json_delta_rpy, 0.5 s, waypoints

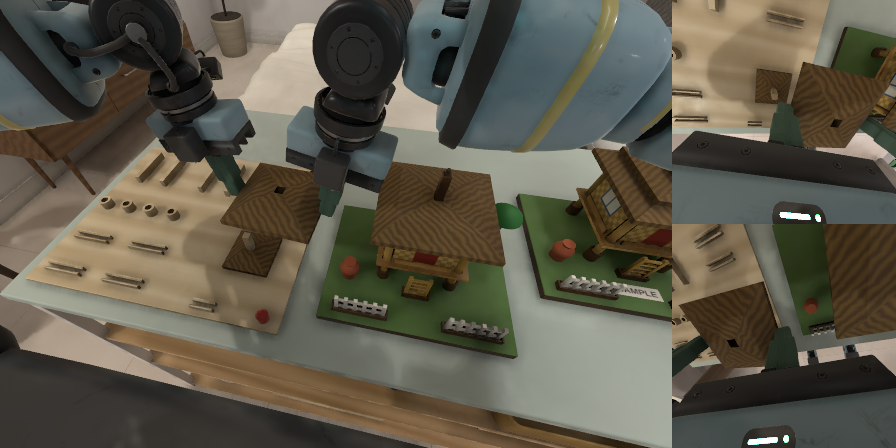R 460 79 166, 1 17 -99, -10 -98 -17, 0. L 475 223 161, 0 -17 -98, -8 -98 17, 0. Base. Head 11 51. Camera 197 15 461, 61 13 -78, 20 -98 0

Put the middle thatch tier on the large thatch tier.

{"right": {"position": {"x": 17.4, "y": -76.7, "z": 55.6}, "rotation": {"roll": 1.4, "pitch": 0.3, "yaw": 2.0}}, "left": {"position": {"x": 12.9, "y": -87.8, "z": 55.7}, "rotation": {"roll": -1.1, "pitch": 0.1, "yaw": 1.3}}, "base": {"forward": -0.1, "left": 0.2, "turn_left": 0.0}}
